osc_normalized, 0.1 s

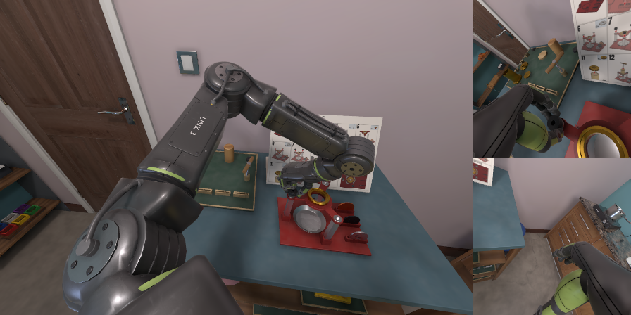R 423 -296 251, 0 0 -100, 100 0 0, 96, tips 15 -12 123, 21 106 124, 4 106 125, -13 107 122, -28 104 102. L 444 244 155, 0 0 -100, 12 -99 0, 18, tips 16 -29 124, 24 -61 125, 6 -63 125, -10 -42 56, -22 -42 51. Base. Head 51 38. Camera 78 66 574, 50 61 -62, 77 -63 0

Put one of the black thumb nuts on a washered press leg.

[0.000, 0.000, 0.000, 0.000, 0.000, 0.000, -1.00, 0.000, 0.000, 0.000, 0.000, 0.000, 0.000, 0.000, 0.000, 0.000, 0.000, 0.000, 0.000, 0.000, 0.000, 0.000, -0.002, -0.004, -0.001, 0.000, 0.000, -0.313, 0.93, 0.000, 0.000, 0.000, 0.000, 0.000, 0.000, 0.000, 0.000, 0.000, 0.000, 0.000, 0.000, 0.000, 0.000, 0.000, 0.000, 0.000, 0.000, 0.000, 0.000]
